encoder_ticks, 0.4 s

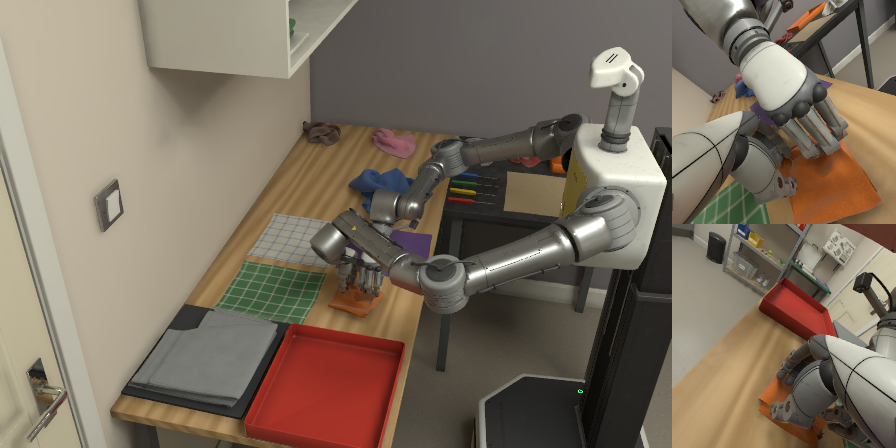R joints 62 31 -68 98 69 -53 -1, 611 65 41, -1 1 -100, 22 98 1, 33, tips 15 26 134, 25 75 136, 7 75 135, -11 75 132. L joints 65 35 -58 73 103 -69 -61, 696 75 48, 1 -2 -100, 19 98 -2, 30, tips 15 -27 134, 25 -73 135, 6 -74 135, -11 -74 131. Torso joints 682. Base. Camera 493 1594 1195, 13 -84 -53, -99 -15 0
2749,2398,1276,3169,2836,1447,2032,33,15,26,134,25,75,136,7,75,135,-11,75,132,2786,2441,1386,2877,3220,1259,1357,30,15,-27,134,25,-73,135,6,-74,135,-11,-74,131,682,0,0,2048

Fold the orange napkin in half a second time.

2749,2396,1275,3162,2837,1450,2026,33,14,26,134,25,75,136,7,75,135,-11,76,132,2788,2416,1381,2873,3209,1263,1361,30,15,-27,134,25,-73,135,6,-74,135,-11,-74,132,682,0,0,2048
